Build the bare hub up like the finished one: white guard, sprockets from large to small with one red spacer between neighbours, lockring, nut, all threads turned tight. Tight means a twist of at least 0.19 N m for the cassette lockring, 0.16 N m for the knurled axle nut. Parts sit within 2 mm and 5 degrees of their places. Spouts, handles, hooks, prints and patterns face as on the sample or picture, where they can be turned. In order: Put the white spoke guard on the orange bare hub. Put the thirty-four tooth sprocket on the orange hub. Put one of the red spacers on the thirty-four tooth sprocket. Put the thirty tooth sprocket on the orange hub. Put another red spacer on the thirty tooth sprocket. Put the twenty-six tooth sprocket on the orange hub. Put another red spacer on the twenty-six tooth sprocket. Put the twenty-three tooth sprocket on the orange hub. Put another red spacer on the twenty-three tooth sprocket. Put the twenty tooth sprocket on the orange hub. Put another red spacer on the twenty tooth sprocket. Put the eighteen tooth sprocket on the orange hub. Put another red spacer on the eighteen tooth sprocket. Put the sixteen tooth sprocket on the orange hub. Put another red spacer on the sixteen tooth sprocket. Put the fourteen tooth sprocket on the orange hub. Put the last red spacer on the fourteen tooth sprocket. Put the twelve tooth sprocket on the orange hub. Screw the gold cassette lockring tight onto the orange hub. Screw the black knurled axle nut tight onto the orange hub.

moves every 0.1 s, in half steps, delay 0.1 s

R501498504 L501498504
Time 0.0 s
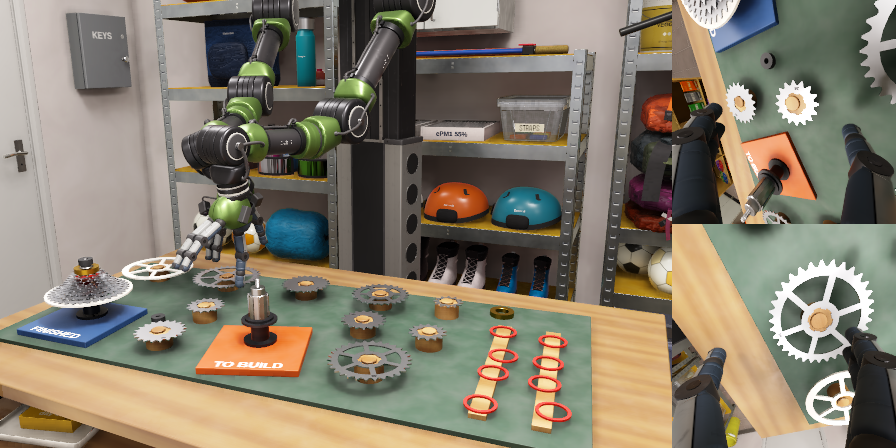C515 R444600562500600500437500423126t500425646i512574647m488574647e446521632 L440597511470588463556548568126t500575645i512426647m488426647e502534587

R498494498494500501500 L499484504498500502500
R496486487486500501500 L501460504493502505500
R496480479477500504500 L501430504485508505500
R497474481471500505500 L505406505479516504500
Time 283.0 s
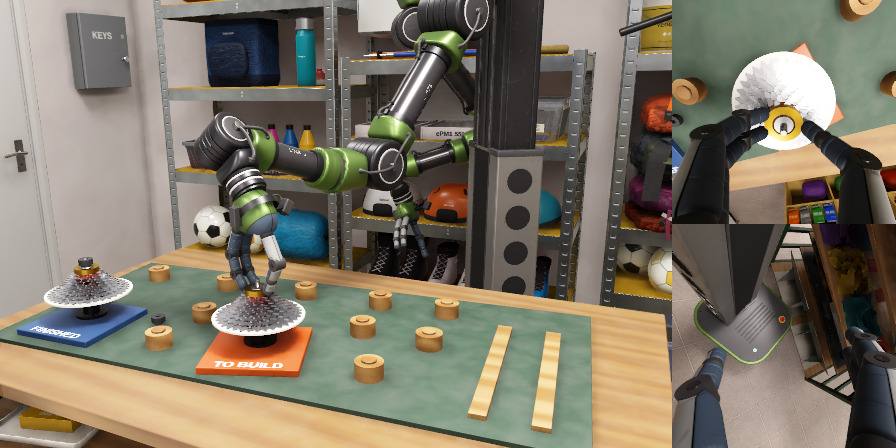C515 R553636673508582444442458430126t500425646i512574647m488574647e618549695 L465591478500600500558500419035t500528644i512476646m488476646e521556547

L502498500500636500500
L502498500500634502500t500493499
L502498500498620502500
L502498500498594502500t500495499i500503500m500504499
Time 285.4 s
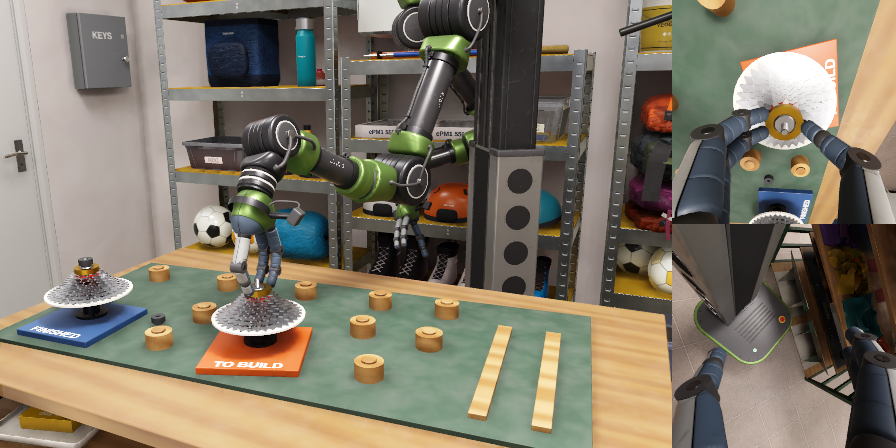C515 R554636673508582444442458430126t500425646i512574647m488574647e618549695 L465591478500600501477501403036t500528645i512475647m488476647e528561551

L502498500498364500500t500503500m500497500
L500498500498368500500t500500501i500501500m500501500
L500496500498380500500t500496500i500505499m500505499
L502496500498398498500t500492499i500508499m500508499
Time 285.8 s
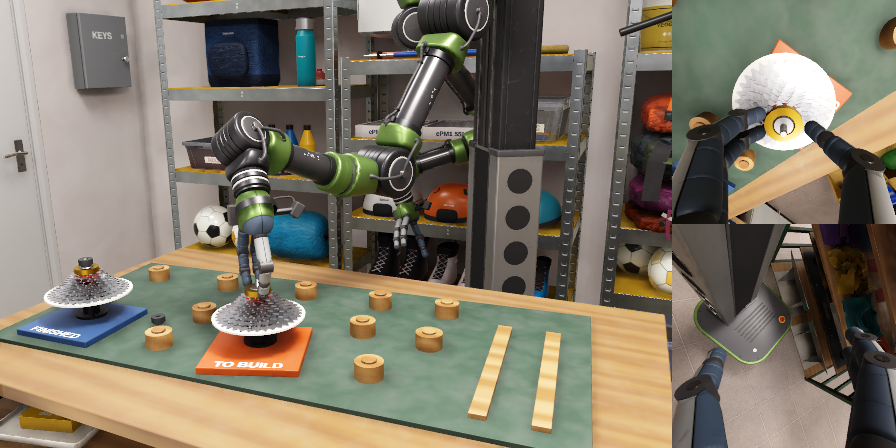C515 R553636673508582444442458430126t500425646i512574647m488574647e618549695 L466591478500600500555500416041t500531645i512473647m488473647e519554546

L502496500500434498500t500492498i500507498
Li500506499m500507499
Lt500494499i500506499m500508498
hold
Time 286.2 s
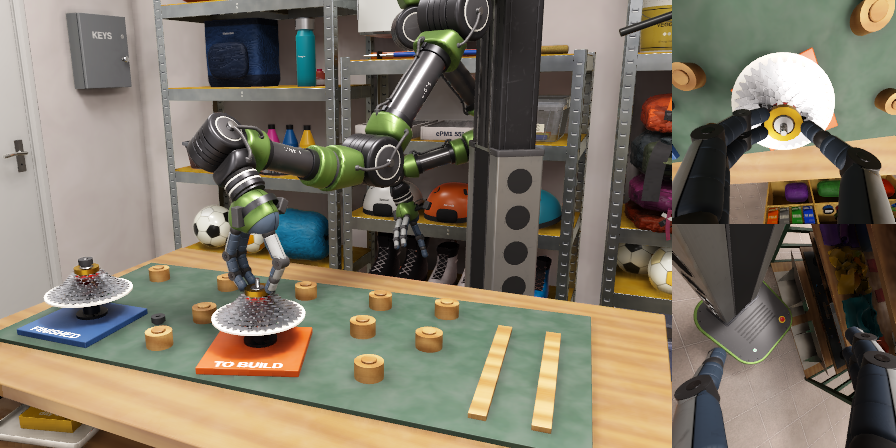C515 R553636673508582444442458430126t500425646i512574647m488574647e618549695 L465591478501600500582500442034t500527645i512476646m488476647e516550543

hold
L502498500500546502500t500496499i500505499m500507498
L502498500500592502500t500497499i500504499m500505499
L502498502500622502500
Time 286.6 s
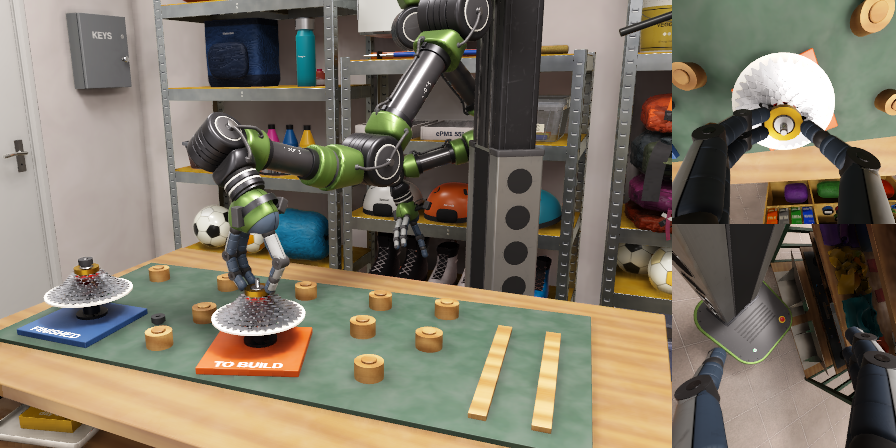C515 R553636673508582444442458430126t500425646i512574647m488574647e618549695 L465591478500600501573500432034t500527645i512476647m488476647e518553545

L502498500498620502500t500497500i500503499
L502498500498588502500t500497500
Lt500499500i500502499m500503499
L502500500500476500500i500501500m500501500
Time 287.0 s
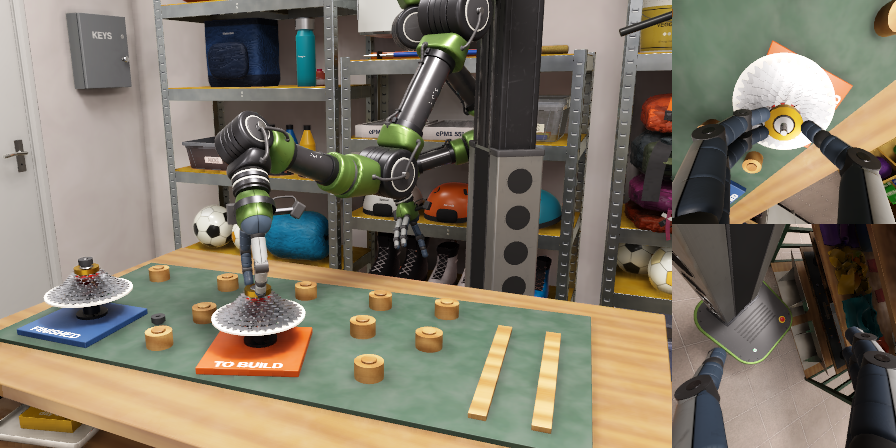C515 R554636673508582444442458430126t500425646i512574647m488574647e618549695 L466590478500600500518500402034t500528645i512476646m488476647e525559550

L502500500500418500500t500501500i500499500m500499500
L500500500500384500500t500502500i500498500m500498500
L500500502498382500500t500504500i500496500m500497500
L500498500498410498500t500504500i500496500m500497500
